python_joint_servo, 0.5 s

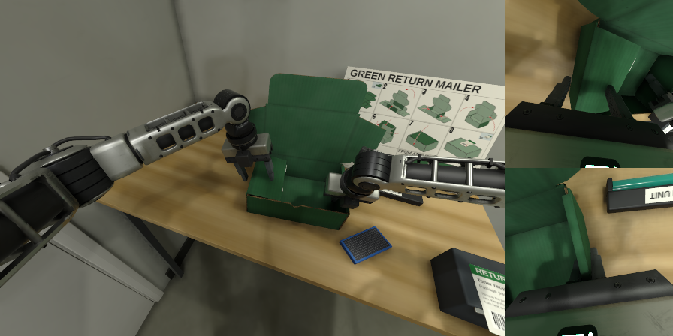R joints 73 53 -101 110 49 -67 82, 451 -234 873, 35 -8 -93, -21 -98 0, 9. L joints 65 15 -70 77 74 -84 46, 481 -7 932, -5 -28 -96, -17 -95 28, 65. Torso joints 475. Base. Head 1 47. Camera 118 2 1348, 68 1 -73, 2 -100 0
right.servo_j([1.271, 0.920, -1.766, 1.927, 0.852, -1.165, 1.432])
right.gripper.move(0.009)
left.servo_j([1.132, 0.258, -1.230, 1.342, 1.299, -1.466, 0.810])
left.gripper.move(0.065)
torso.move(0.475)
base.move(0.000, 0.000, 0.000)
head.move(0.018, 0.819)

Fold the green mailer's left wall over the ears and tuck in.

right.servo_j([1.255, 0.915, -1.773, 1.926, 0.811, -1.152, 1.459])
right.gripper.move(0.000)
left.servo_j([1.174, 0.157, -1.364, 1.262, 1.171, -1.538, 0.887])
base.move(0.000, 0.000, 0.001)
